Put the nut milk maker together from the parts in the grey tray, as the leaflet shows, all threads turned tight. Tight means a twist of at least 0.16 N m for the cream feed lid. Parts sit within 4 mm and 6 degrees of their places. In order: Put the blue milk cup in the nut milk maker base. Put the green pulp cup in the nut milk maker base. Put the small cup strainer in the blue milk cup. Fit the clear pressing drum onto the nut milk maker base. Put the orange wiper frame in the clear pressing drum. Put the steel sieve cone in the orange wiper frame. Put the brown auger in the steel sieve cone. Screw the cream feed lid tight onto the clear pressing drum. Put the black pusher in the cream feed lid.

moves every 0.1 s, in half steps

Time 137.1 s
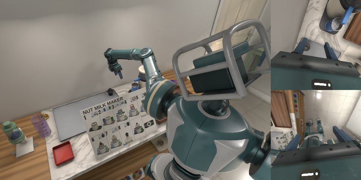C539 R635587386500600499576499435110e648556317 L461680515522596519568499427060e513611465

L430558486508464493500
L433562485509466495500
L437562486508468496500
L450558489505474497500
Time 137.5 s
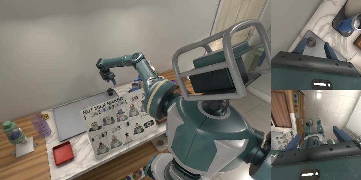C539 R635587386500600499576499435110e648556317 L447694512520594530584500446060e501618463

L465550493504482498500
L480538497503490500500
L491526498
L497514498
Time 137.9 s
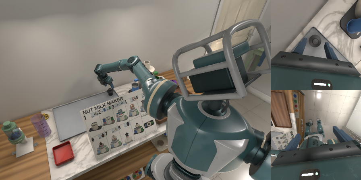C539 R635587386500600499576499435110e648556317 L443701511518593532587500451060e495622462

L498504499500500500500
hold
hold
hold
L503514502500500500484
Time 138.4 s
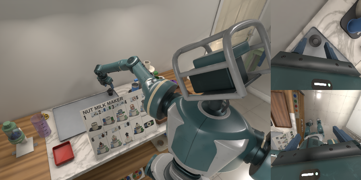C539 R635587386500600499576499435110e648556317 L443702511518593532587500451060e495623461

L505526504
L502530501
L499526502
L500518500
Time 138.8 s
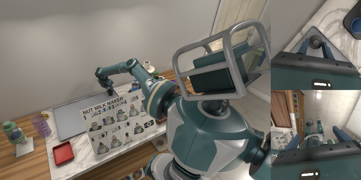C539 R635587386500600499576499435110e648556317 L443708511518593532587499452044e494626461

L502512501
L500508500
hold
hold
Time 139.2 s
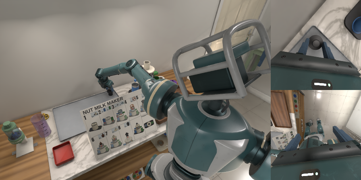C539 R635587386500600499576499435110e648556317 L444709511518593532587499451044e493627461

L500500500500500500474
hold
hold
hold
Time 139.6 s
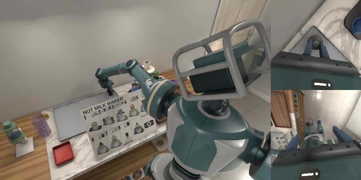C539 R635587386500600499576499435110e648556317 L444709511519593532587499451023e493627461

hold
hold
L500498500500500500494
hold
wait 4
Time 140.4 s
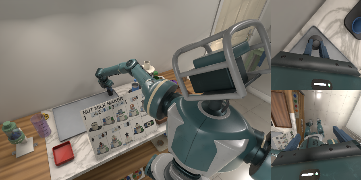C539 R635587386500600499576499435110e648556317 L444709511519593532587499451022e493627461

L506478499
L514452501
L531432506
L543418506
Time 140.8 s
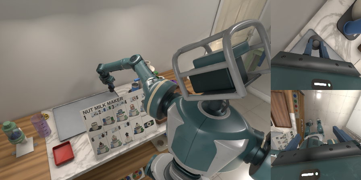C539 R635587386500600499576499435110e648556317 L448698512518593533587500452022e499621463

L556414506
L564418509
L568424510
L571426510
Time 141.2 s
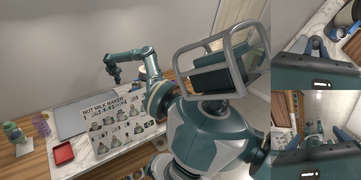C539 R635587386500600499576499435110e648556317 L462680514518593533588500452022e515608465

L574426510
L574426510
L571426510
L571426510
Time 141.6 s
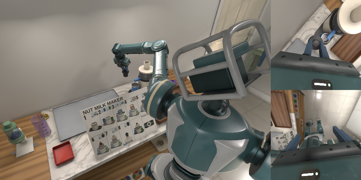C539 R635587386500600499576499435110e648556317 L478663516518593533588500452022e531598462

L571428510
L574426510
L574426510
L573426511
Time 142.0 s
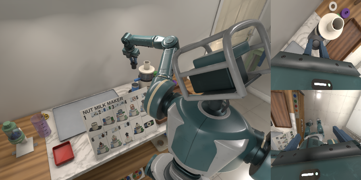C539 R635587386500600499576499435110e648556317 L495647518518593533588500452022e544591456

L571426510
L571428510
L571434510
L569446509
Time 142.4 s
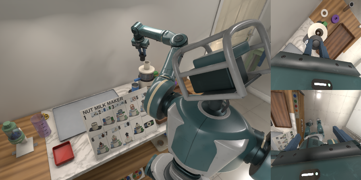C539 R635587386500600499576499435110e648556317 L510631520518593533588500452022e553586450

L562472508
L552500508
L535528507
L518544504
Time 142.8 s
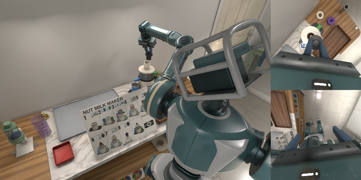C539 R635587386500600499576499435110e648556317 L520633522518593533588500452022e559587447

L507540501
L503528500
hold
L500504500
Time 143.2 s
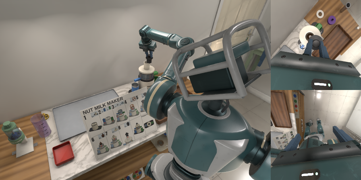C539 R635587386500600499576499435110e648556317 L521638522518593533588500452022e561589448

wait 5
L499500502
L496500505
L497502508
L497502508
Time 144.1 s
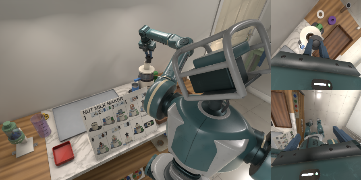C539 R635587386500600499576499435110e648556317 L520638523518593533588500452022e560590448

L495502509
L494502508
L494502508
L497502508
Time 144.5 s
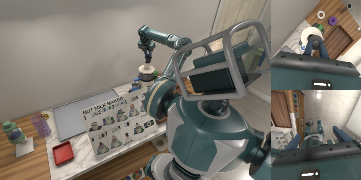C539 R635587386500600499576499435110e648556317 L519639525518593533588500452022e558590450

L497502508
L495502509
L494502508
L494502508
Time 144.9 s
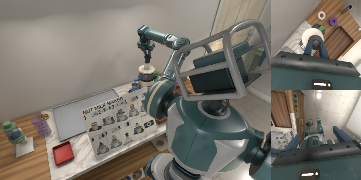C539 R635587386500600499576499435110e648556317 L518639527518593533588500452022e557591451

L497502508
L497502508
L495504506
L498506503
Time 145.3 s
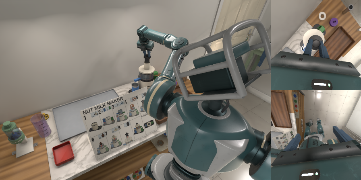C539 R635587386500600499576499435110e648556317 L517640528518593533588500452022e555592452

L500508500
L501510498
L500510500
L500510500
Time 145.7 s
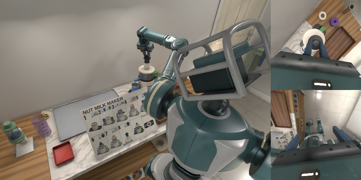C539 R635587386500600499576499435110e648556317 L517642528518593533588500452022e555592452

L500510500
L500510500
L500510500
L500510500
